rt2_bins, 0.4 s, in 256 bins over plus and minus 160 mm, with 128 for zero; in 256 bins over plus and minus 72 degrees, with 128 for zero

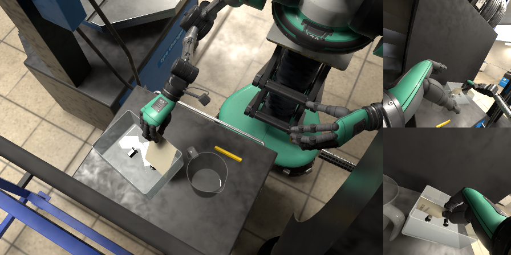R 573 -280 896, 37 4 -93, 89 -29 34, 0, tips 15 43 125, 20 52 125, 5 54 125, -11 43 119, -27 51 109. L 418 67 1097, 8 -92 -39, -93 7 -36, 96, tips 15 12 123, 21 -106 124, 4 -106 125, -13 -107 122, -28 -104 102. Camera 830 8 1826, -33 -21 -92, -48 88 -3

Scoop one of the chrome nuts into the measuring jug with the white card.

0 130 128 127 131 138 128 255 128 128 128 128 127 128 128 128 128 128 128 128 128 128 128 128 128 128 128 128 128 0 128 128 128 128 128 128 128 128 128 128 128 128 128 128 128
